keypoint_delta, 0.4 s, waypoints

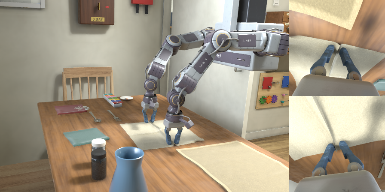R 39 448 1282, 0 100 0, -94 0 -34, 13. L 129 448 1036, 0 100 0, -94 0 -35, 15. Base. Camera 463, 1 25 97, 100 -3 0

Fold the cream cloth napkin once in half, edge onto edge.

R501501500492500497506500502 L501501501511500503489500495
